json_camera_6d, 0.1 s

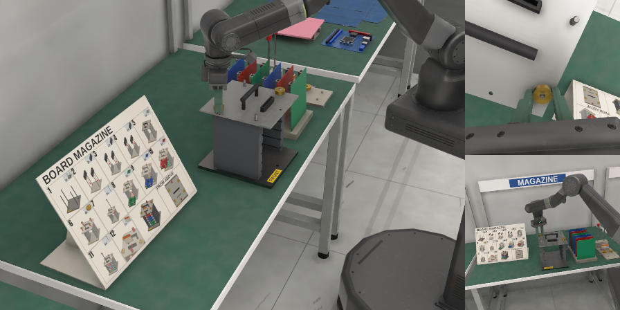R -37 -135 1810, 0 83 56, 0 56 -83, 29. Base. Camera 1906, 0 -83 -55
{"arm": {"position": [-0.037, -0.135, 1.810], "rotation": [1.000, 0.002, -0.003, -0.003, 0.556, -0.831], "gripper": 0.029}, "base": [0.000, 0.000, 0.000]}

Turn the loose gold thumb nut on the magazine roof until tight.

{"arm": {"position": [-0.037, -0.135, 1.810], "rotation": [0.999, 0.027, -0.028, -0.038, 0.556, -0.830], "gripper": 0.022}, "base": [0.000, 0.000, 0.000]}
